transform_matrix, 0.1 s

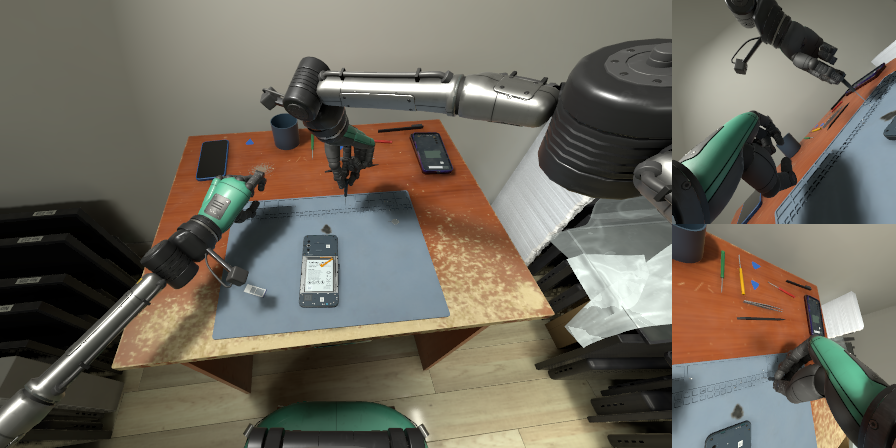R 569 -17 853, -25 -5 -97, 80 -58 -18, 0, tips 16 36 125, 21 47 122, 4 52 123, -9 33 67, -19 34 62. L 555 162 822, 74 -24 -63, -53 37 -76, 11, tips 17 -29 106, 18 -65 108, 7 -44 74, -10 -40 66, -21 -39 60. Base. Head 0 44. Camera 148 0 1258, 60 0 -80, 0 -100 0
right matrix: 0.549 0.798 -0.249 0.569 0.815 -0.577 -0.049 -0.017 -0.183 -0.177 -0.967 0.853; gripper: 0.000; thumb: 0.016 0.036 0.125; index: 0.021 0.047 0.122; middle: 0.004 0.052 0.123; ring: -0.009 0.033 0.067; little: -0.019 0.034 0.062
left matrix: -0.416 -0.534 0.736 0.555 -0.898 0.369 -0.240 0.162 -0.143 -0.761 -0.633 0.822; gripper: 0.011; thumb: 0.017 -0.029 0.106; index: 0.018 -0.065 0.108; middle: 0.007 -0.044 0.074; ring: -0.010 -0.040 0.066; little: -0.021 -0.039 0.060
base: 0.000 0.000 0.000
head: 0.003 0.766

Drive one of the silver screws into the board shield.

right matrix: 0.461 0.853 -0.243 0.584 0.868 -0.490 -0.075 -0.028 -0.183 -0.177 -0.967 0.852; thumb: 0.015 0.041 0.123; index: 0.021 0.046 0.121; middle: 0.004 0.050 0.122; ring: -0.009 0.032 0.068; little: -0.019 0.033 0.063
left matrix: -0.416 -0.534 0.736 0.555 -0.898 0.369 -0.241 0.162 -0.143 -0.761 -0.633 0.822; thumb: 0.017 -0.028 0.106
head: 0.004 0.766
